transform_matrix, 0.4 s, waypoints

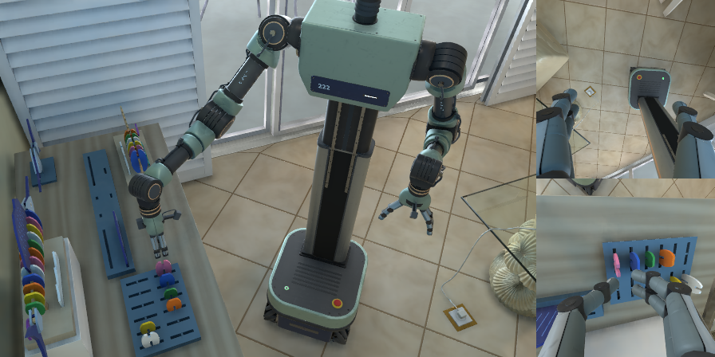R 568 -437 153, 16 13 -98, 75 63 20, 17, tips 0 -18 145, 12 16 146, -12 16 147. L 260 261 219, 0 0 -100, 0 -100 0, 126, tips 0 75 145, 12 -74 147, -12 -74 147. Base. Camera 1303 123 1375, -67 -20 -72, -32 95 3
right matrix: -0.639 0.753 0.159 0.568 0.769 0.626 0.126 -0.437 -0.005 0.203 -0.979 0.153; gripper: 0.017; thumb: 0.000 -0.018 0.145; index: 0.012 0.016 0.146; middle: -0.012 0.016 0.147
left matrix: 1.000 0.000 -0.002 0.260 0.000 -1.000 -0.002 0.261 -0.002 0.002 -1.000 0.219; gripper: 0.126; thumb: 0.000 0.075 0.145; index: 0.012 -0.074 0.147; middle: -0.012 -0.074 0.147
base: 0.000 0.000 0.000

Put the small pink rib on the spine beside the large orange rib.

right matrix: -0.639 0.754 0.155 0.564 0.770 0.625 0.131 -0.442 0.002 0.203 -0.979 0.088; gripper: 0.016; middle: -0.012 0.015 0.147
left matrix: 1.000 0.000 -0.002 0.260 0.000 -1.000 0.000 0.259 -0.002 0.000 -1.000 0.219
